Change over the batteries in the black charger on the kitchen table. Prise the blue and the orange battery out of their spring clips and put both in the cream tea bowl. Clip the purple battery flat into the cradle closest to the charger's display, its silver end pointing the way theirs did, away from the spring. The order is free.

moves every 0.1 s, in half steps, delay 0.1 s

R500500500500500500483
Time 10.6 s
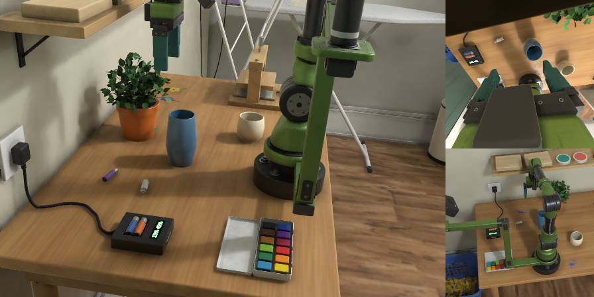C527 R474582508500600500515500599094e551518501

R499506492
R498516479
R493530458
R491544437502500500500
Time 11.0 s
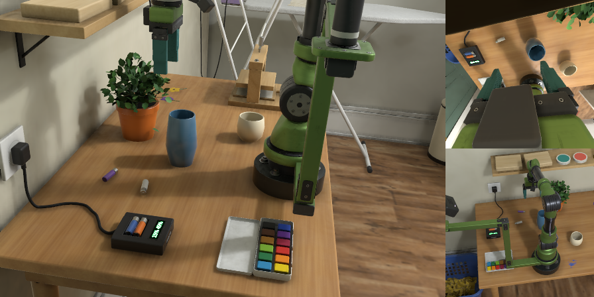C527 R473585503500600500515500599077e550518501

R489556425504498501500
R486562418
R484564416502500500500
R482564416502500500500
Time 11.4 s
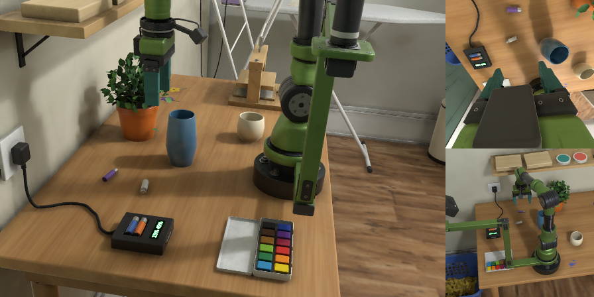C527 R470597488500600502514498599077e545518501

R480566417
R479566419502498500500
R479564419
R478564417
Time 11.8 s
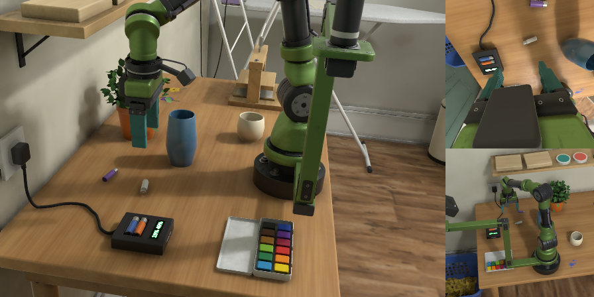C527 R466611470500600505514495599077e531520498

R478562415502500500500
R477558413
R478556415502498500500
R481554422
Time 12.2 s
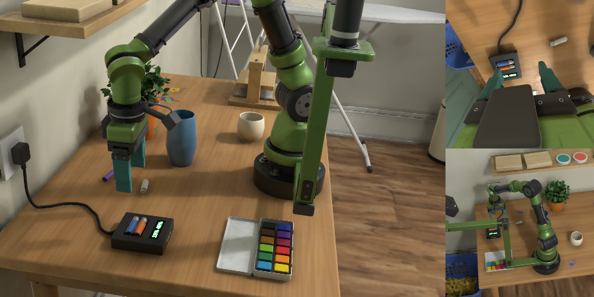C527 R461626448501600507513493599077e511528488

R486550443
R491542472500500500500
R495528491
hold
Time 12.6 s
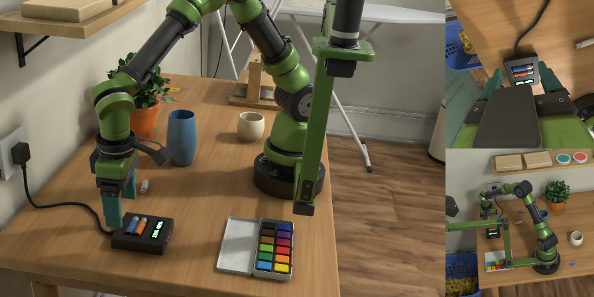C527 R460635440501600507513493599077e504534482

hold
hold
hold
R500516498
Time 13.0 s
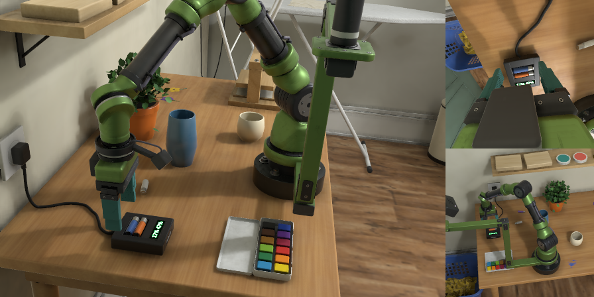C527 R459636440501600507513493599077e504534482

R498530498
R500532498
R500528498
R500522500
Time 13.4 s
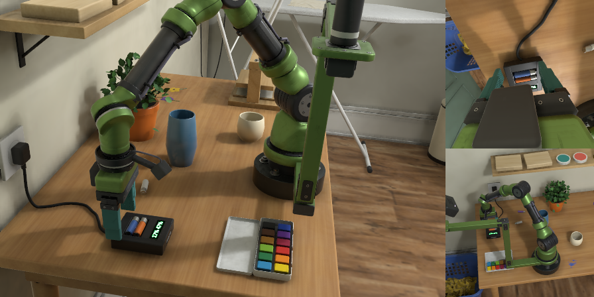C527 R459641440501600507513493599077e502536480

R500514500
hold
R500502500
hold
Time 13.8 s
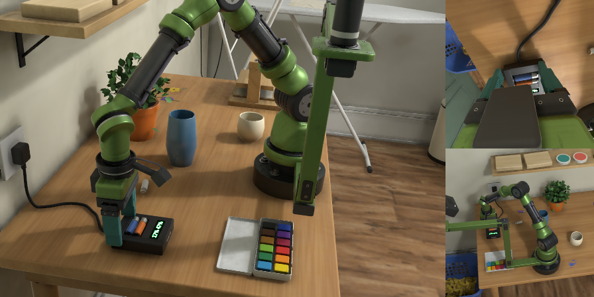C527 R459644440501600507513493599077e501538480

hold
hold
hold
R500500500500500500497
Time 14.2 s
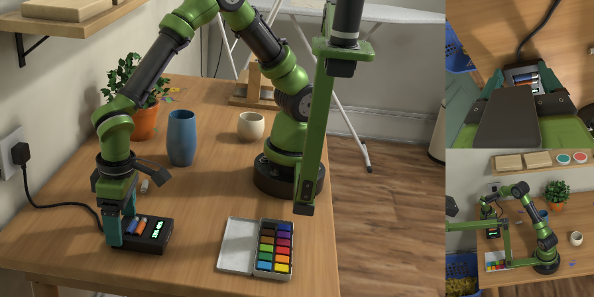C527 R459644440501600507513493599077e501538479

hold
hold
R500500500500500500497
hold
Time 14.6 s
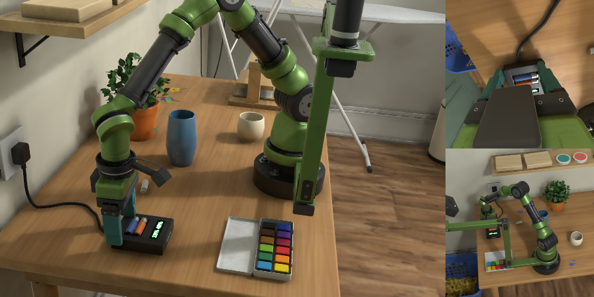C527 R459644440501600507513493599071e501538479

R500500500500500500497
hold
hold
hold
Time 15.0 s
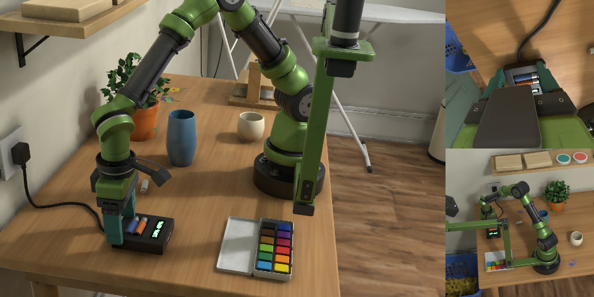C527 R459644440501600507513493599070e501538479

hold
R500498500502500500500
R500498500506500501500
R500496500510500500500
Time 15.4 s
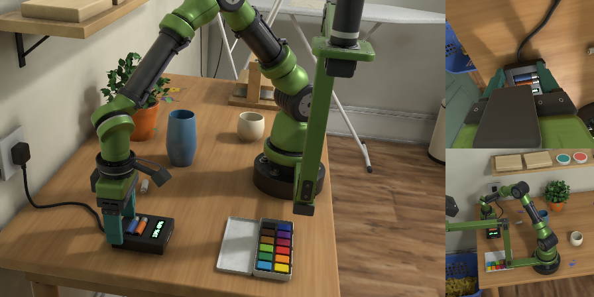C527 R459644440501600508513492599070e501538479

R500496498513500498500
R498496498513500498500
R500494500514502498500
R500494500514500498500
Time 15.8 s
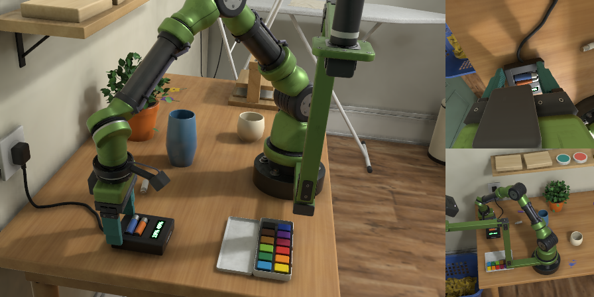C527 R459643440502598519513481597070e501540474

R500496498513500498500
hold
R500500500504500499508
hold
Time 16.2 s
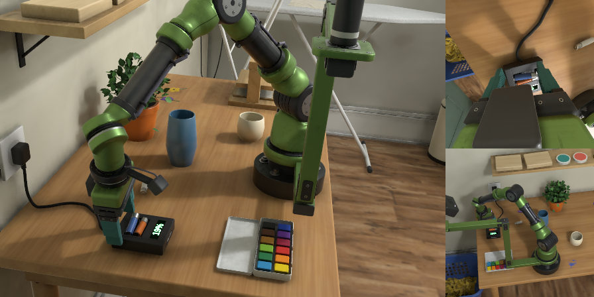C527 R459642439503597525513474596070e500542472

R500500500
hold
hold
hold
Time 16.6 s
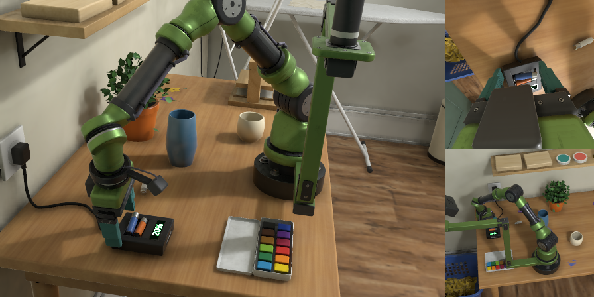C527 R459642439503597526513474596078e500542472

hold
hold
R502486500483500503500
R504474501467496504460
